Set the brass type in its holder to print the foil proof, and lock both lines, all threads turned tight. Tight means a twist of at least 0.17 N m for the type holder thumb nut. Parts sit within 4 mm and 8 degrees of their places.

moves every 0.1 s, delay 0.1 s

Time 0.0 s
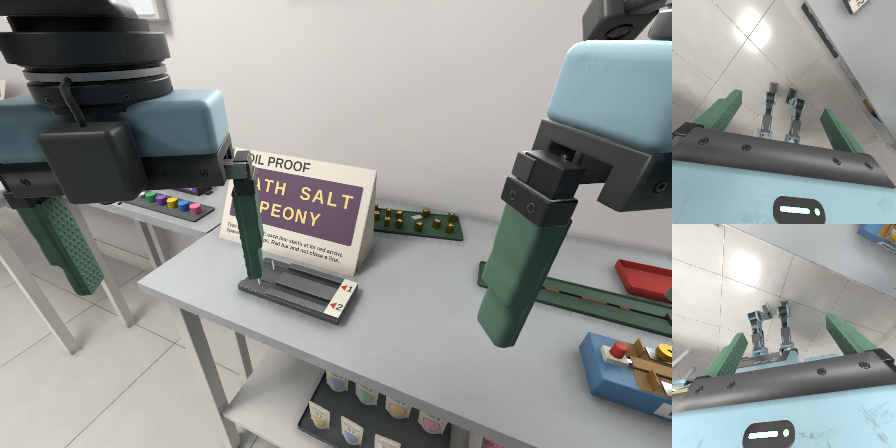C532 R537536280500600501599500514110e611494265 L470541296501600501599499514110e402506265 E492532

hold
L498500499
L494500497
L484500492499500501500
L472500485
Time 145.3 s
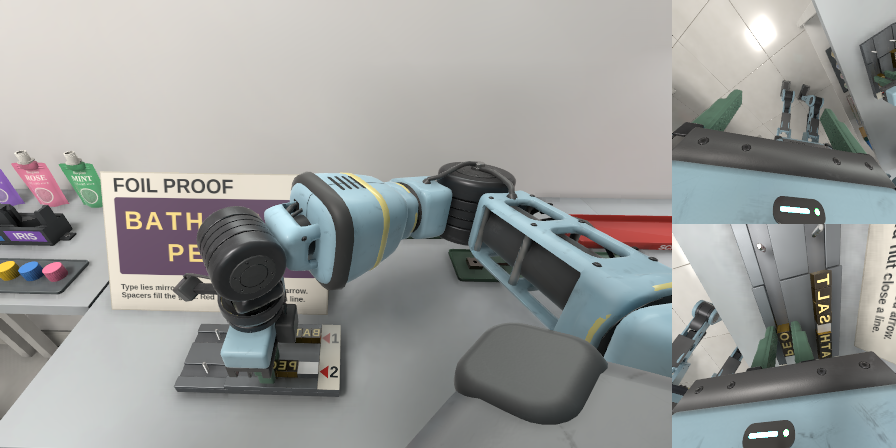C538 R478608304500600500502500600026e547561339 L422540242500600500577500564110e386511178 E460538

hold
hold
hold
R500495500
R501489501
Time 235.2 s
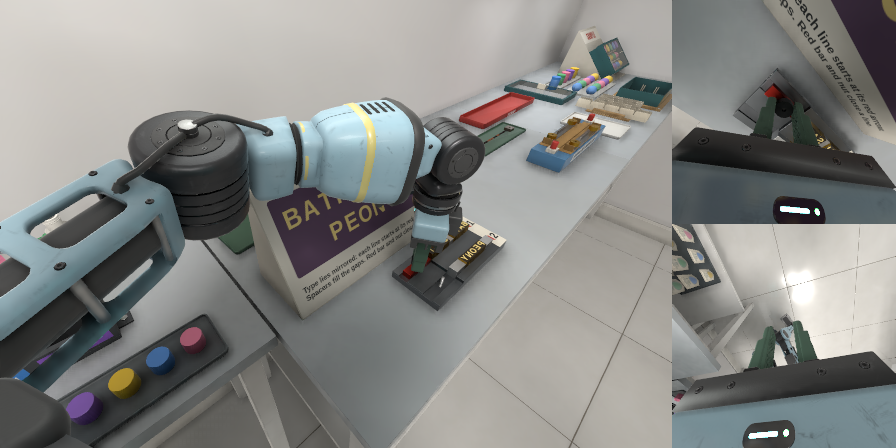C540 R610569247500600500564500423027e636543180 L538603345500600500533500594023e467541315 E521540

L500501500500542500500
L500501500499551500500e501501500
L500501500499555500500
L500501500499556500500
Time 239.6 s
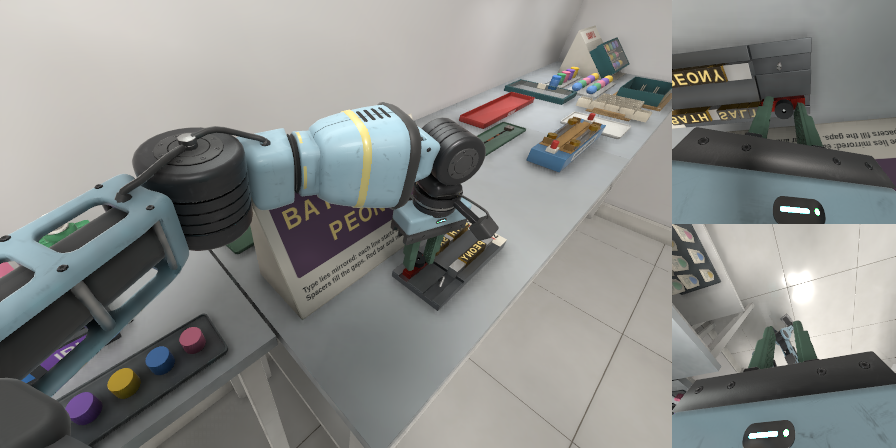C540 R609569247500600500564500423027e636543180 L538604344500600500417500444030e467545315 E521540

L500500500501445500500
L499499500500445500500
L499500500500445500500e501496500
L500500500501444500500
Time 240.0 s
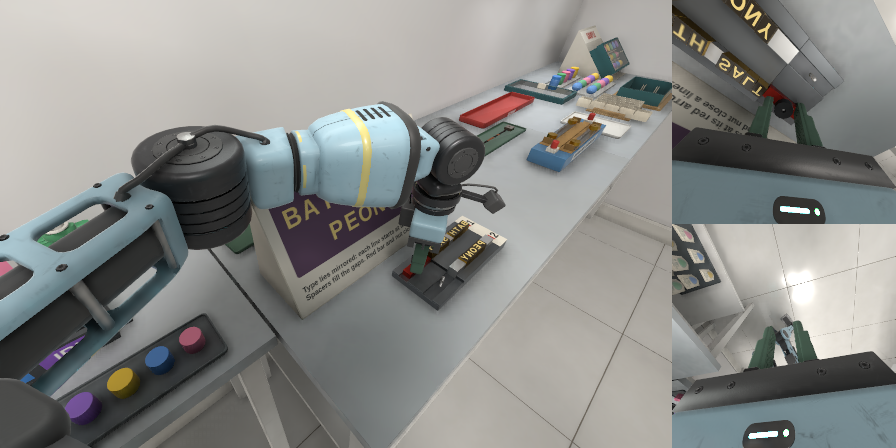C541 R609569246500600500564500423027e636543180 L538604344500600500486500401030e467544315 E521540

L501499500501444500500
L500500500500445500500
L499501500500445500500e500497500
L499500500500444500500
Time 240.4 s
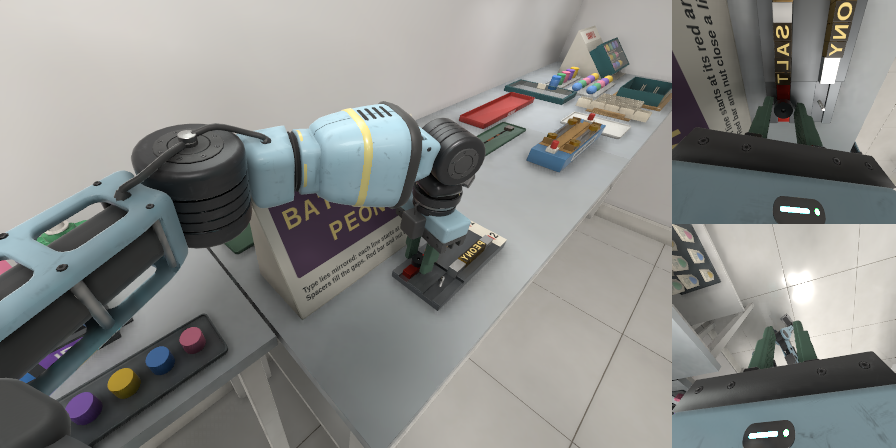C541 R609569246500600500564500423027e636543180 L538604344500600500564500423030e467543315 E521540

L500499500500444500500
L500500500501444500500
L500501500501445500500e500497500
L500500500500445500500
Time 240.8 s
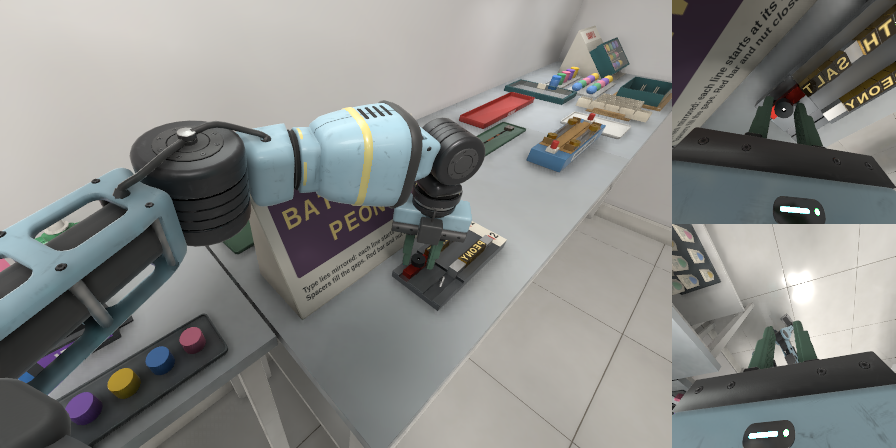C541 R609569246500600500564500423027e636543180 L538604344500600500600500496030e467543315 E521540

L500500500500445500500
L500500500501444500500e501497500
L500500500501444500500
L501499500501446500500
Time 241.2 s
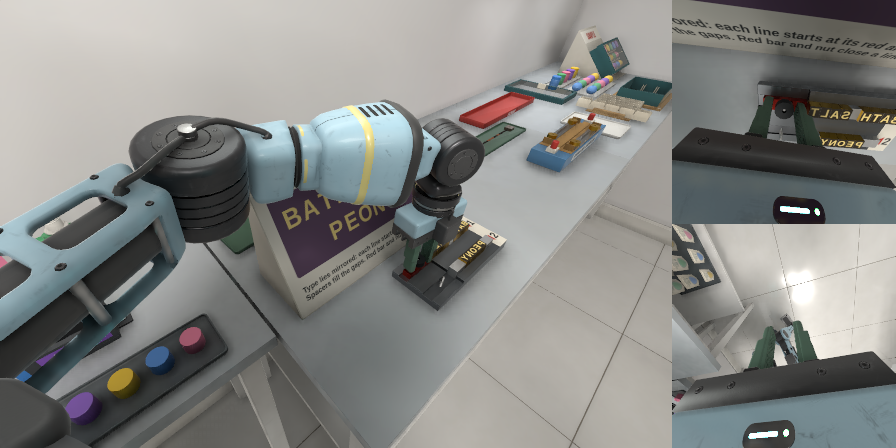C541 R609569246500600500564500423027e636543180 L538604344500600500569500572030e467542315 E521540

L500500500500455500500e502498500
L500500500500467500469
L500500500500482500500
L500500500500494500500
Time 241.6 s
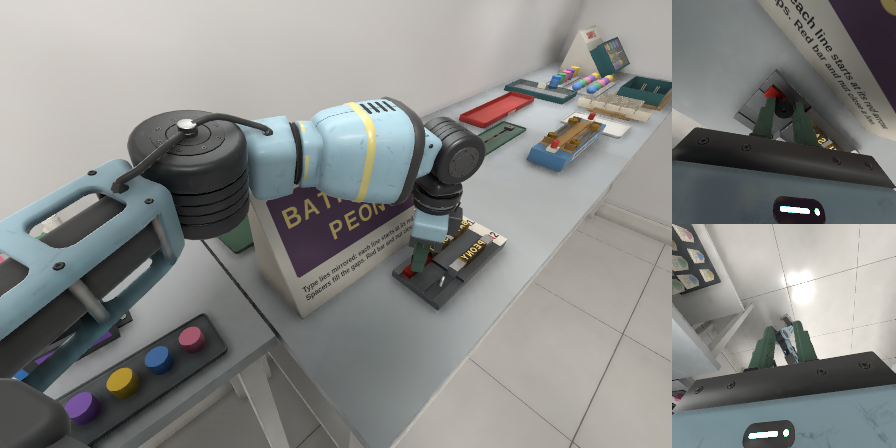C541 R609569246500600500564500423027e636543180 L538603344500600500527500596024e467541315 E521540

hold
L500500500500502500500
L500500500500514500500
L500500500500528500500
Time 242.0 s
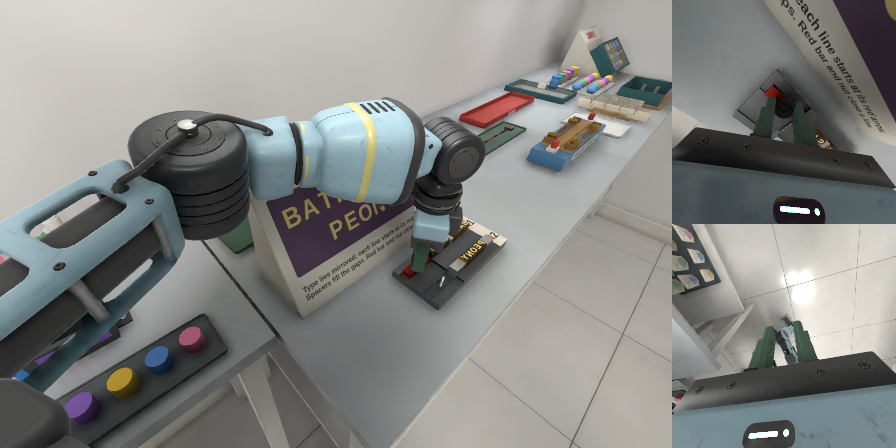C541 R609569246500600500564500423027e636543180 L538603344500600500533500594023e467541315 E521540

L500500500500542500500e500499500
L500500500499551500500
L500500500499554500500
L500500500499555500500e499502500
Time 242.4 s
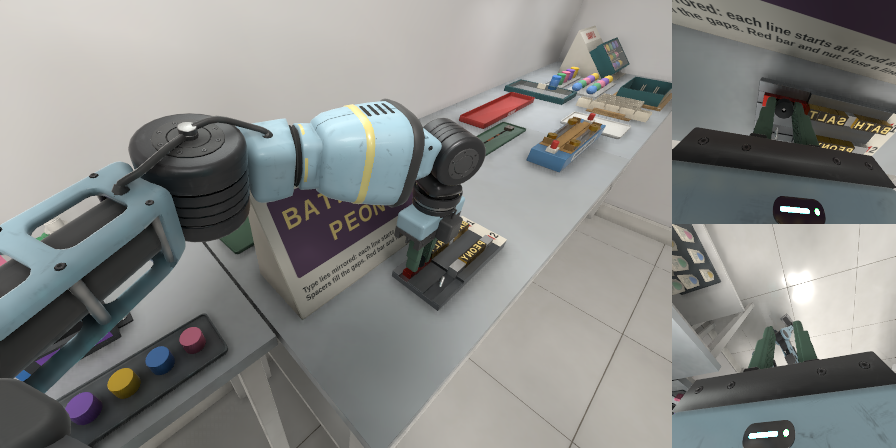C540 R609569246500600500564500423027e636543180 L538604344500600500581500559023e467541315 E521540

L500500500499556500500
L500500500499556500500
L500500500499556500500e501501500
L500500500499556500500
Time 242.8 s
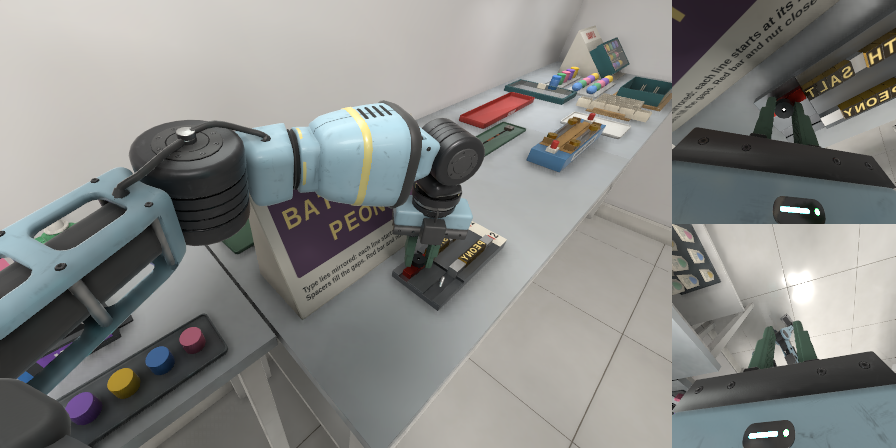C541 R609569247500600500564500423027e636543180 L538604344500600500595500469023e467543315 E521540

L500500500499555500500
L500500500499555500500e501501500
L500500500499556500500
L500500500499556500500
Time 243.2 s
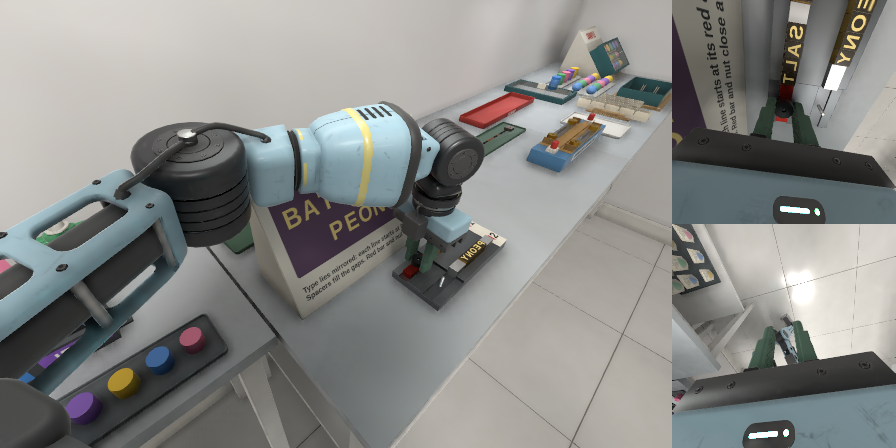C541 R609569246500600500564500423027e636543180 L538604344500600500550500413023e467543315 E521540

L500500500499555500500e501501500
L500500500499555500500
L500500500499556500500
L500500500499556500500e501500500
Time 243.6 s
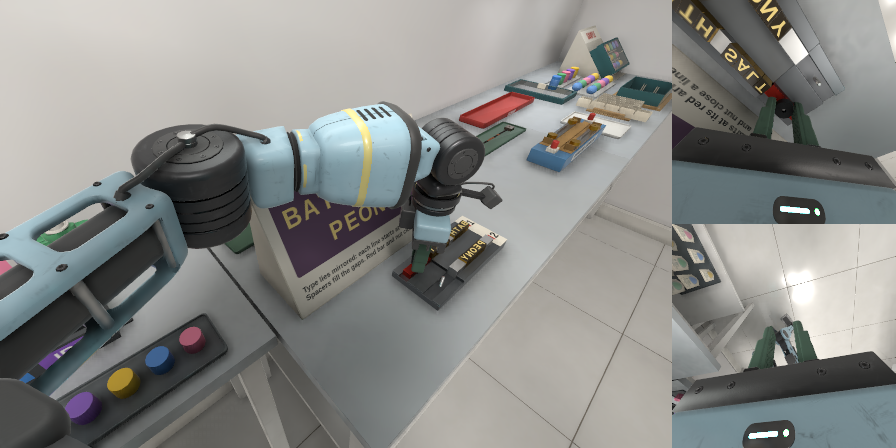C541 R609569246500600500564500423027e636543180 L538604345500600500459500409023e467544315 E521540

L501500500499555500500
L501501500499555500500
L500501500499556500500e501501500
L500501500499556500500
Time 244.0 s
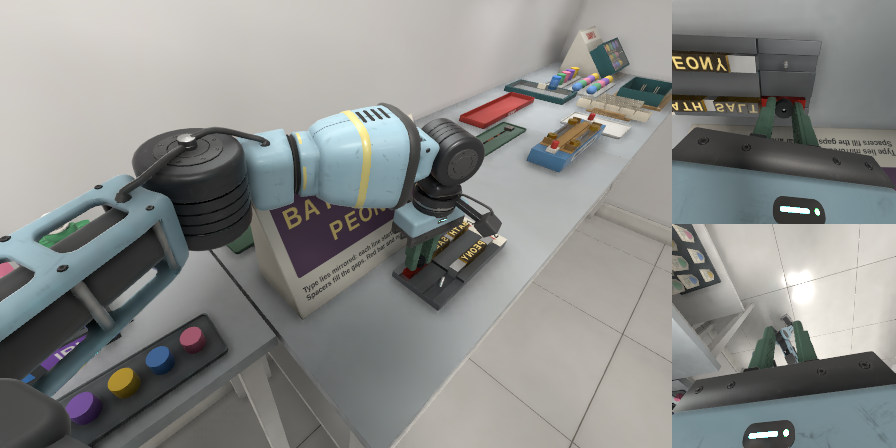C540 R609569247500600500564500423027e637543180 L538604345500600500409500459023e467545315 E521540

L500501499499556501500
L500501499499556501500e501500499
L500501499499555500500
L500501499499554500500
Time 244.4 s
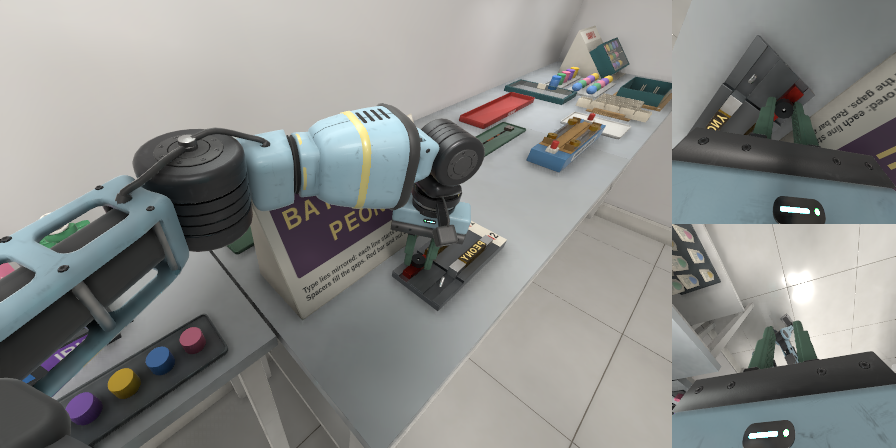C541 R609569246500600500564500423027e636543180 L538604345500600500413500550023e466545315 E521540

L500501499499545500500
L500501499499534500500
L500501499499519500500
hold
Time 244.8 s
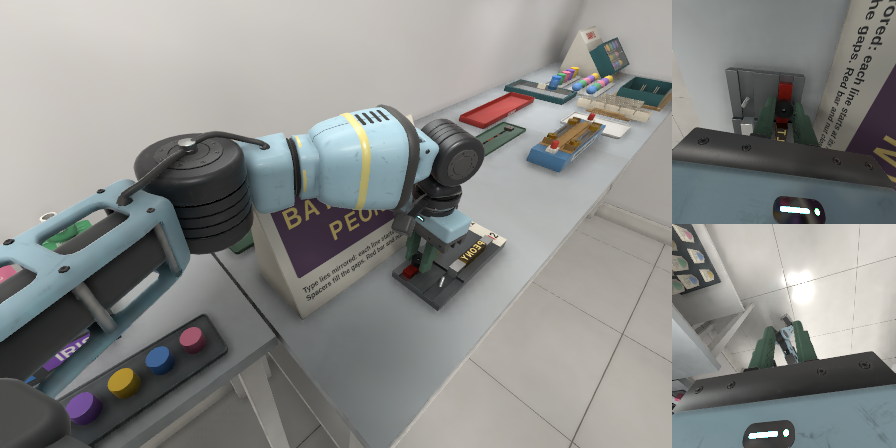C541 R609569246500600500564500423027e636543180 L538604345500600500448500585023e466546315 E521540

hold
L500501499500500500510
L500501499500500500507e500496500
L500500500
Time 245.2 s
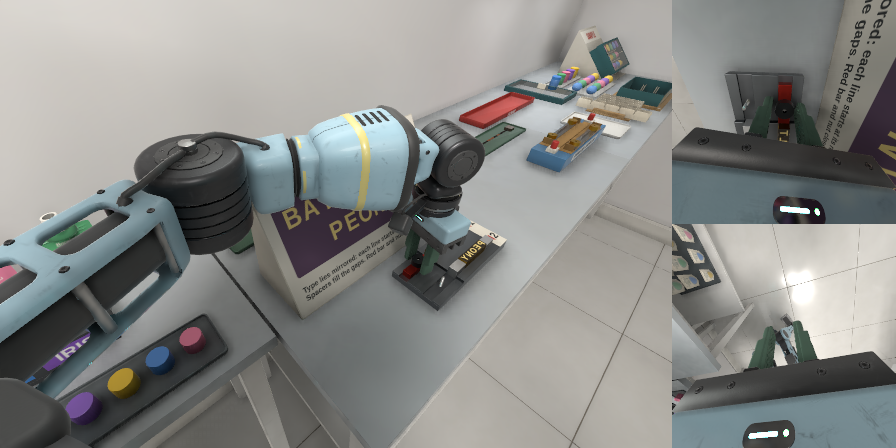C541 R609569247500600500564500423027e636543180 L538604344500600500450500587033e466546315 E521540

hold
L500500500499497500500
L500499500500485500500
L500499500500472500500
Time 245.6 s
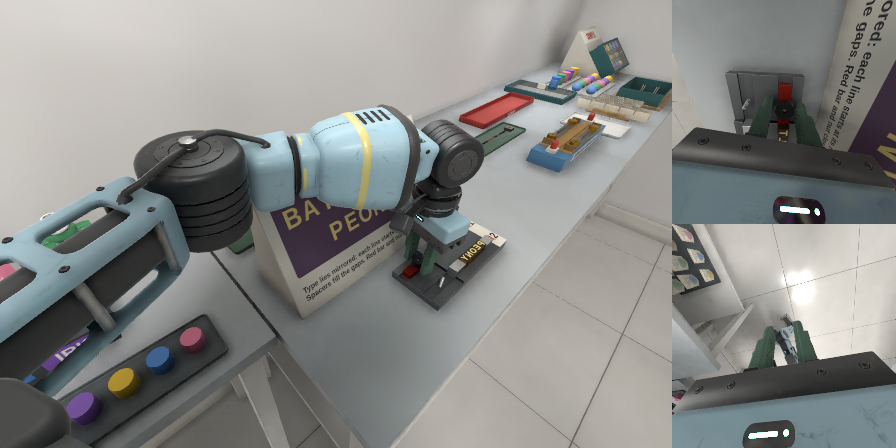C541 R609569247500600500564500423027e636543180 L538604344500600500442500581030e467545315 E521540

L500499501500458500500
L500500501501449500500e500497500
L500500500501445500500
L500499500501444500500
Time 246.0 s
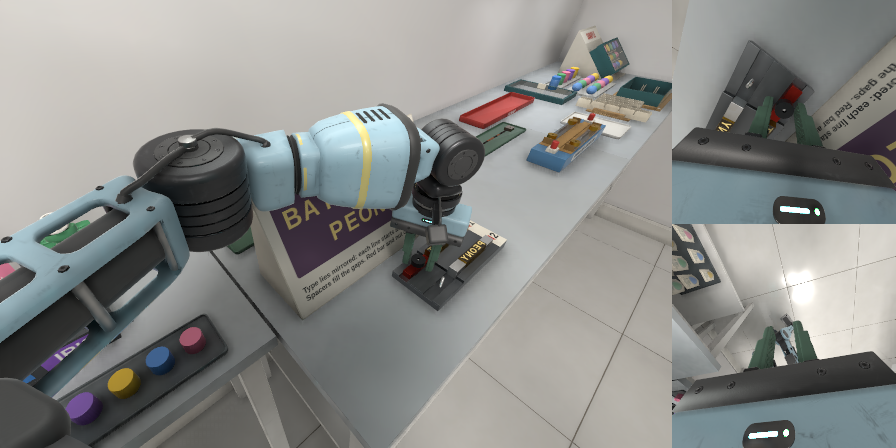C541 R609569246500600500564500423027e636543180 L538604344500600500403500524030e466545315 E521540

L500500500500443500500e502499500
L500501500500444500500
L500500500500444500500
L500500500500444500500e501498500
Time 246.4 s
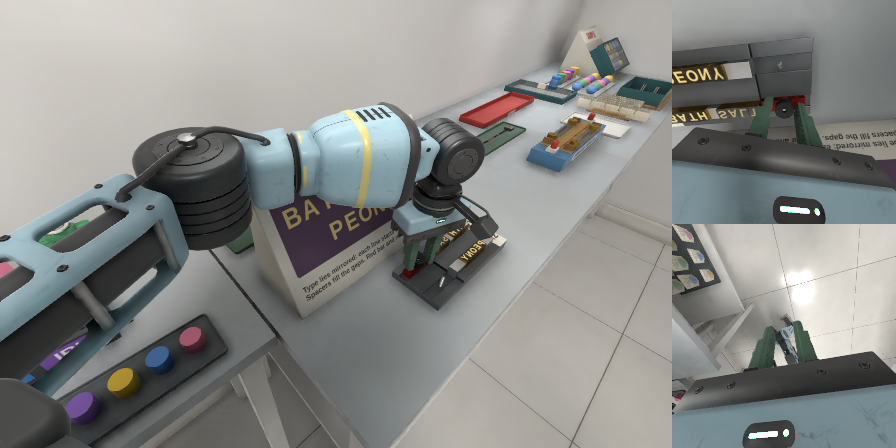C541 R609569246500600500564500423027e636543180 L538604344500600500412500452030e467545315 E521540

L500500500501444500500
L500500500501444501500
L500500500500444500500e502498500
L500500500500444500500
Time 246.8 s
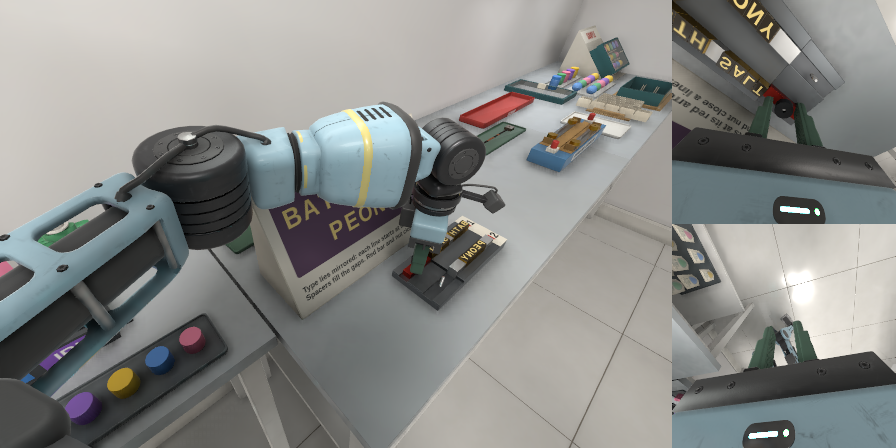C541 R609569246500600500564500423027e636543180 L538604344500600500488500401030e467544315 E521540

L499499501501444500500
L500500500501444500500e500498500
L500500500500444500500
L500500500500443500500
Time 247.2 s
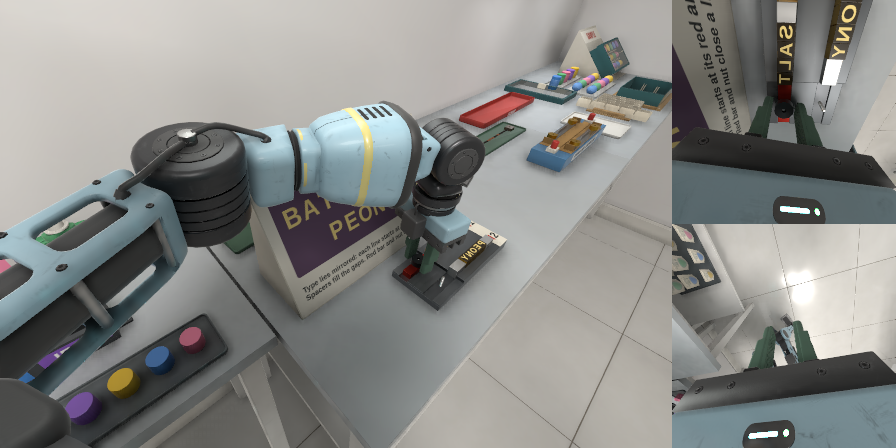C541 R609569246500600500564500423027e636543180 L538604345500600500558500419030e467543315 E521540

L500500500500443500500e501498500
L500500500501444500500
L500500500501444500500e500496500
L500500499500446500500
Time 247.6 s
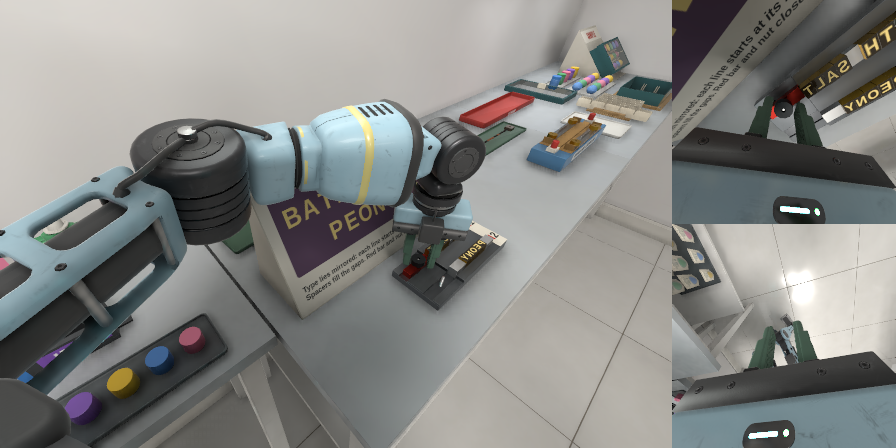C541 R609569246500600500564500423027e636543180 L538604344500600500600500501030e467542315 E521540

L500500500500455500500
L500500500501466500469
L500500500501481500500
hold
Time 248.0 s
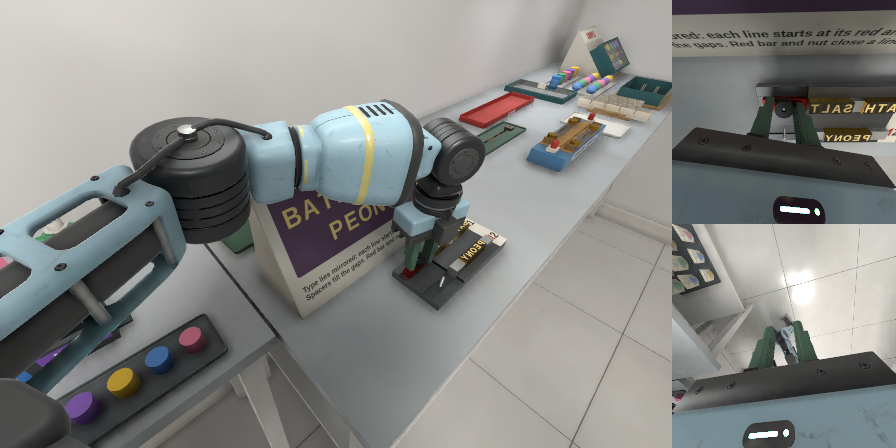C541 R609569246500600500564500423027e636543180 L538604344500600500587500549024e467542315 E521540

L500500500500499500500
L500500500500502500500
L500500500500515500500e501498500
L500500500499530500500
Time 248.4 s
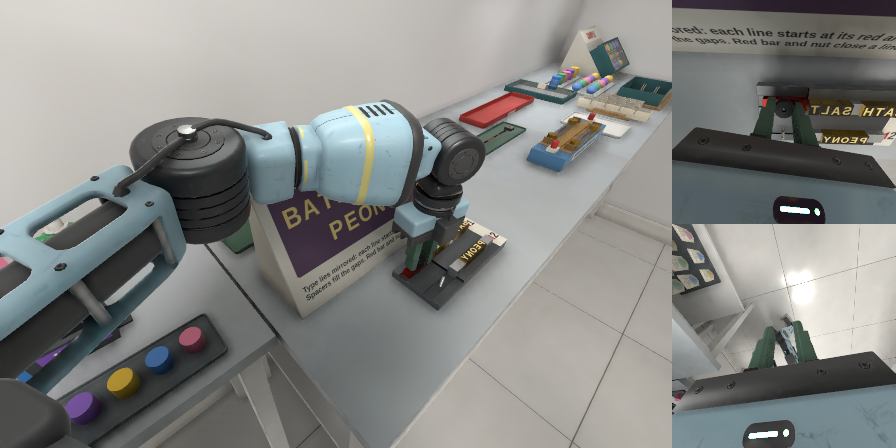C541 R609569246500600500564500423027e636543180 L538604344500600500591500542023e467542315 E521540

L500500500499544500500
L500500500499553500500e500501500
L500500500499557500500
L500500500499559500500
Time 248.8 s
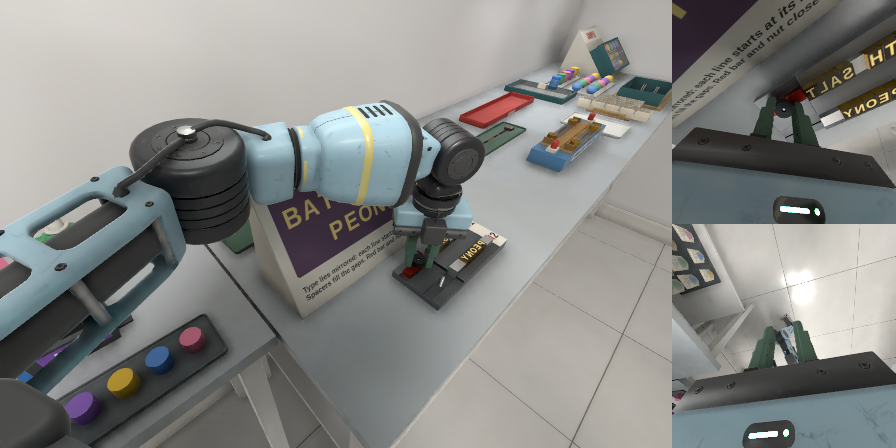C540 R609569246500600500564500423027e636543180 L538604344500600500595500470023e467543315 E521540

L500499500499559500500e501501500
L500499500499559500500
L500499500499559500500
L501499500499559500500e500500499
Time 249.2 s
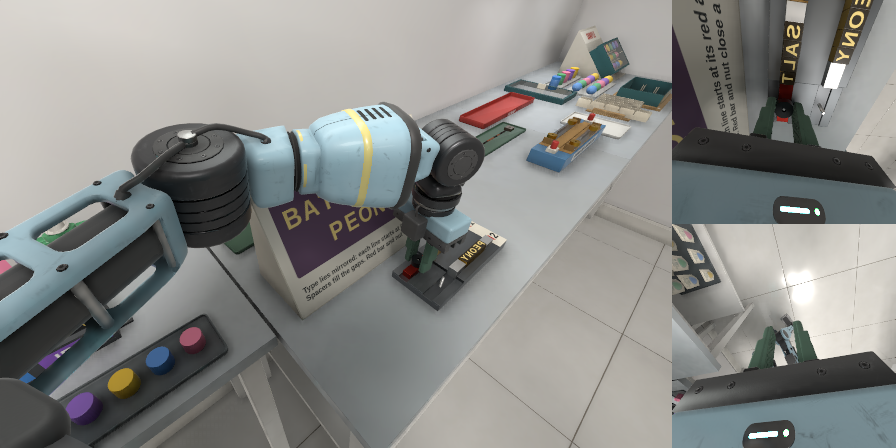C541 R610569247500600500564500423027e636543180 L538604344500600500547500412023e467544315 E521540

L501499500499558500500
L501499500499558500500
L501499500499559500500e501501500
L501499500499559500500
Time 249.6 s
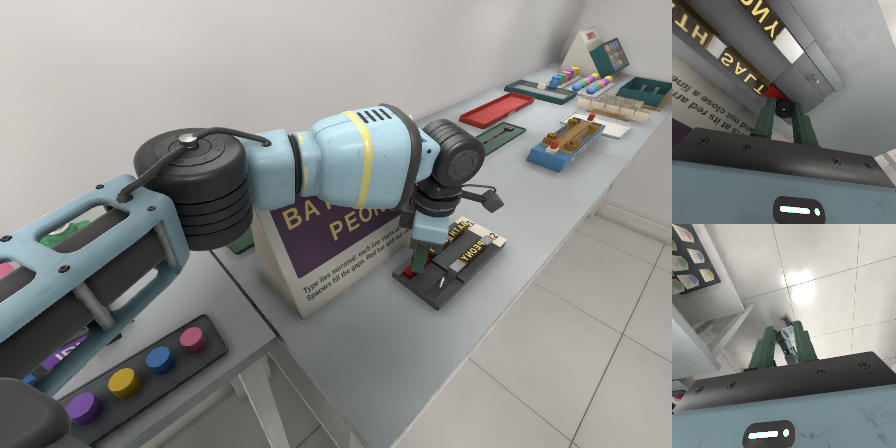C541 R610569246500600500564500423027e636543180 L538604345500600501451500413023e467544315 E521540

L501499500499558500500e501501500
L501499500499557500500
L501499499499548500500e502500500
L500500500499536500500
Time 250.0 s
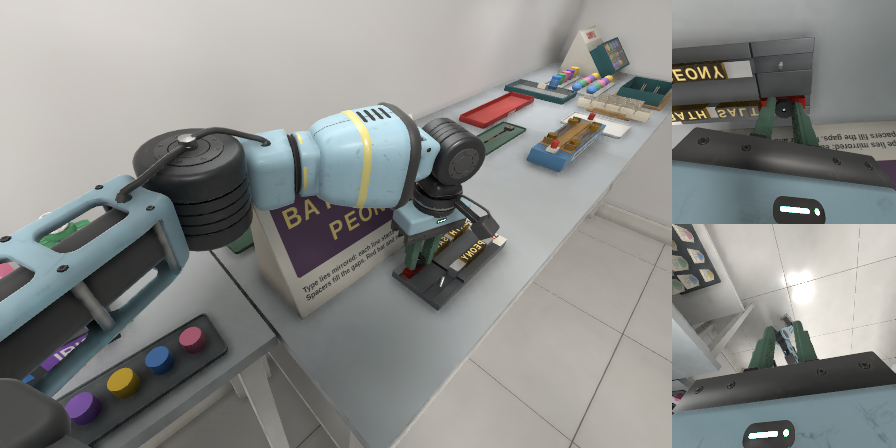C541 R609569246500600500564500423027e636543180 L538604344500600500405500468023e467545315 E521540

L500500500500520500500
L500500500500507500500
hold
hold
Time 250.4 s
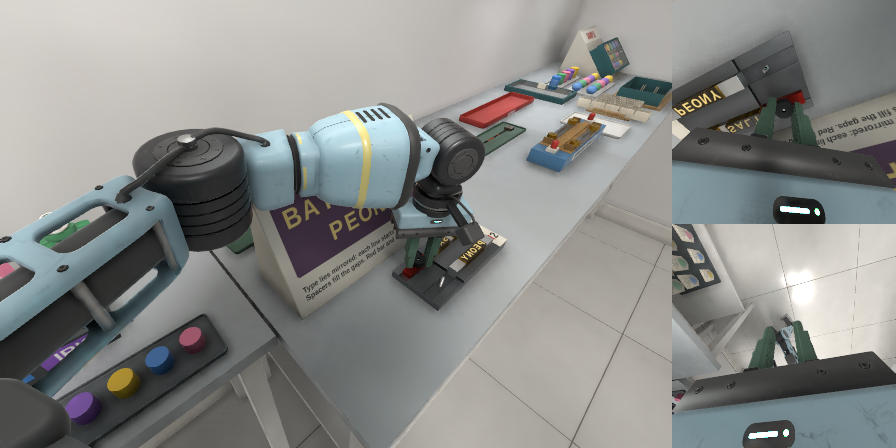C541 R609569246500600500564500423027e636543180 L538604344500600500400500492022e467545315 E521540

L501500500500515500500
L501500500500527500500
L500500500500521500500
hold
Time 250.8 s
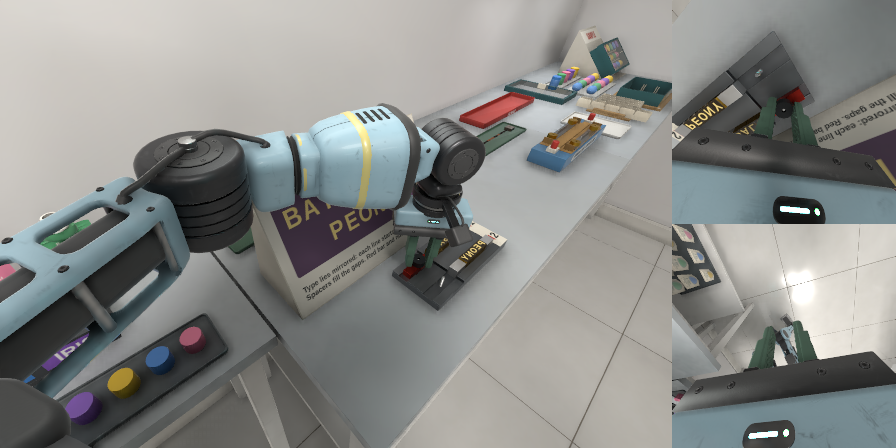C540 R609569246500600500564500423027e636543180 L538604344500600500401500514022e467545315 E521540

Le501496500
hold
hold
L501500500499502500510
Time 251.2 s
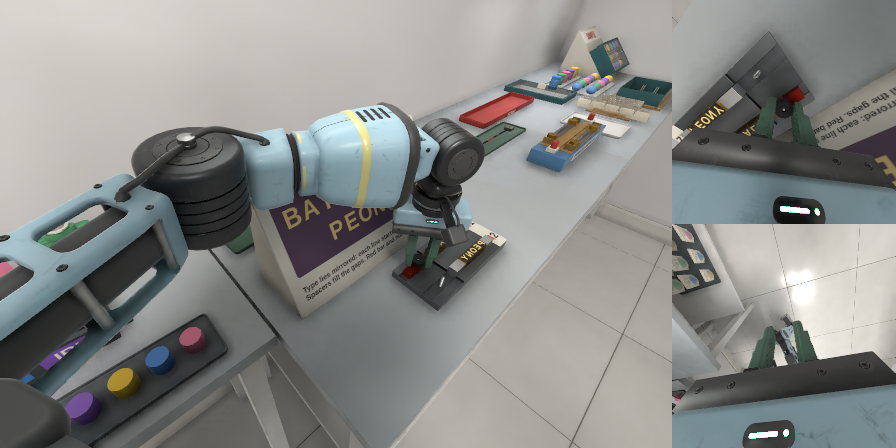C540 R609569246500600500564500423027e636543180 L538604345500600500401500516022e466545315 E521540

L501500500499502500508
L500500500500502500500
L499500500
hold
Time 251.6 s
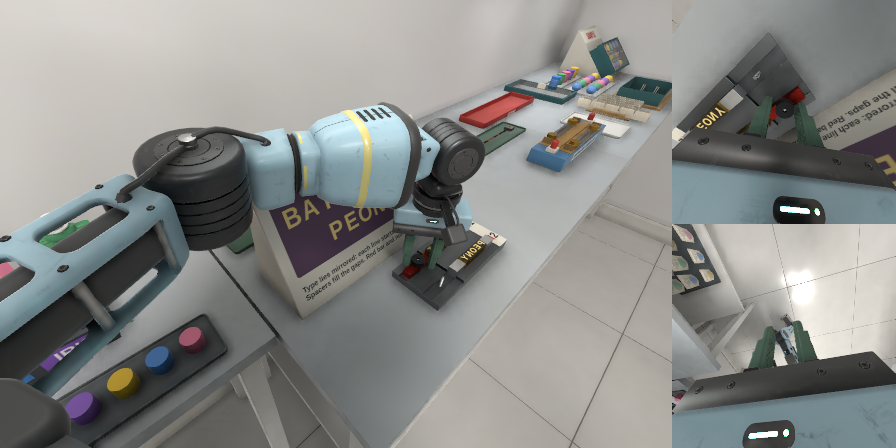C541 R609569246500600500564500423027e636543180 L538604344500600500402500518032e467545315 E521540

hold
hold
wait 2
L500496500500500500496
L498490501
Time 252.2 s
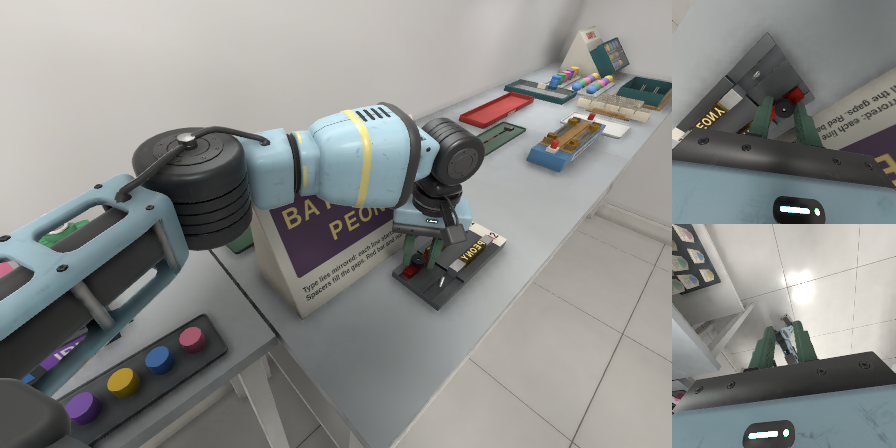C541 R609569246500600500564500423027e636543180 L538603344500600500402500519026e467545315 E521540

L495477503
L491465505500498500500
L486453507500494500500
L482449509500491500500e488473502
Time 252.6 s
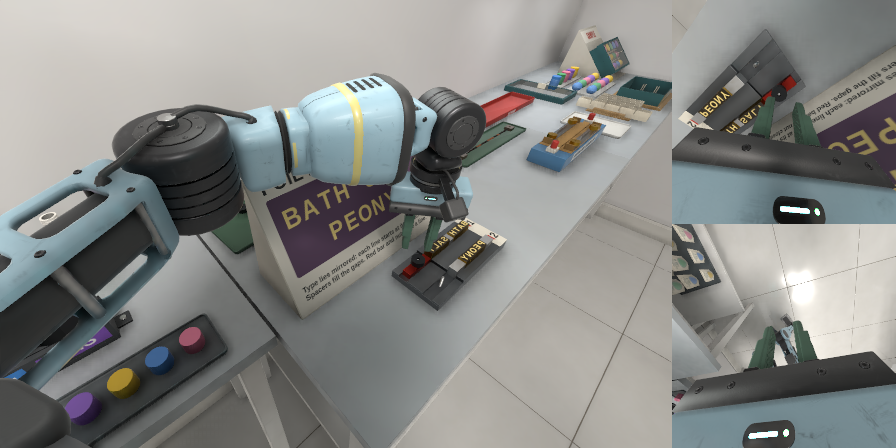C541 R609569246500600500564500423027e636543180 L535592346500600500401500516026e464540316 E521540

L479449512500489500500e486471500
L475451514500488501500e486474499
L471454515500488501500e484478499
L467457517500488500500e482480500
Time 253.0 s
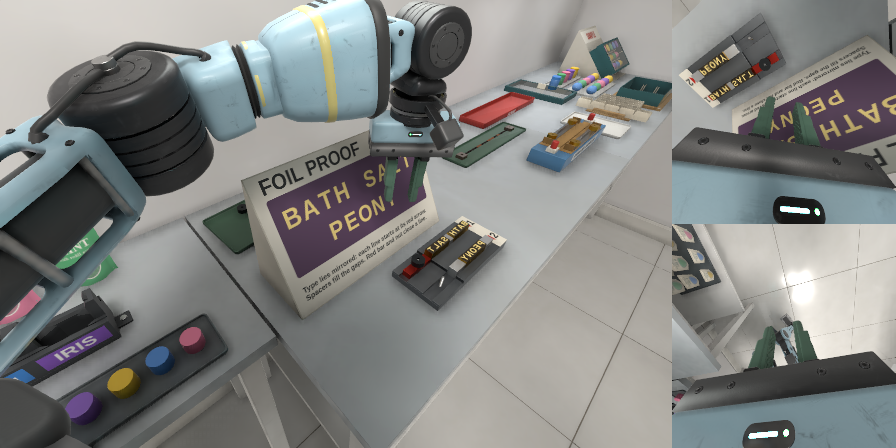C540 R609569247500600500564500423027e636543180 L525570351500600500400500500026e458529316 E521540

L464461519500488500500e481481499
L461465521500488500500e481484499
L457472522500488500500e479487500
L454479524500489500500e479491501
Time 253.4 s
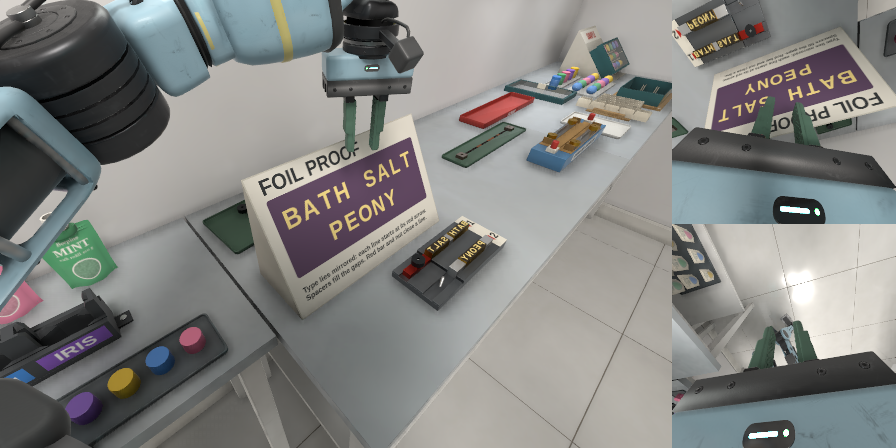C540 R609569247500600500564500423027e636543180 L509553360500600500402500481026e450521316 E521540

L451490525500489500500e476496502
L451500525500488500500e475500503
L453514524500488501500
L456526523500488501500
